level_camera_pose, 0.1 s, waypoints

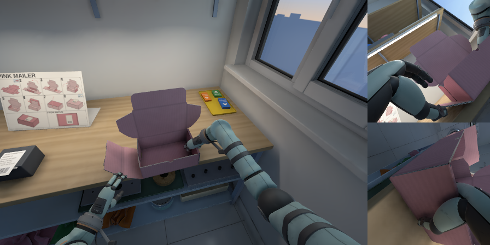R 48 562 468, -5 91 42, -98 5 -21, 4, tips 12 30 104, 18 46 104, 4 47 104. L -207 507 258, 19 58 79, -14 81 -57, 47, tips 13 -9 105, 18 -69 106, 3 -69 106. Base. Head -7 33. Camera 1379, 1 65 76, 100 -2 0
R512640367495591542402505479004t500500500i500500500m500500500 L448627314519558579486581443047t500500500i500500500m500500500 B500500500 E500500

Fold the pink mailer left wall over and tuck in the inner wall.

R512642367494590542402504479000t504525488i498488494m500494497 L448627315520559579486581443047
